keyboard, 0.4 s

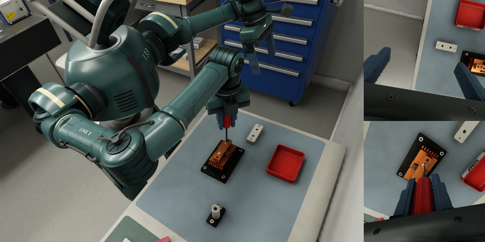R 57 542 477, 0 100 -1, 98 1 19, 24. L 191 460 646, 26 95 -19, -58 0 -81, 102. Base. Camera 704, -10 73 68, 99 13 0

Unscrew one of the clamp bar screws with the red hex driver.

R> a1 q47 j1 x24
